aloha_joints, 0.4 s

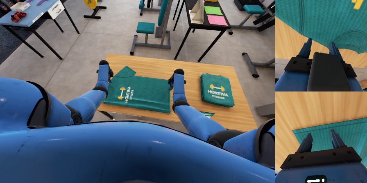R joints 4 27 59 0 -86 -95, 593 -253 57, 0 0 -100, -100 -1 0, 61. L joints 17 32 51 0 -83 -107, 591 372 57, 0 -1 -100, -100 0 0, 60. Torso joints 780. Base. Camera 91 9 885, 43 6 -90, 15 -99 0
[0.300, 0.559, 0.889, 0.006, -1.447, -1.871, 0.64, 0.074, 0.479, 1.021, 0.003, -1.500, -1.652, 0.65, 0.780, 0.000, 0.000, 0.000]

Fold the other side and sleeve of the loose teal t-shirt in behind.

[0.300, 0.583, 0.796, 0.006, -1.378, -1.872, 0.64, 0.073, 0.497, 0.939, 0.003, -1.436, -1.651, 0.65, 0.780, 0.000, 0.000, 0.000]
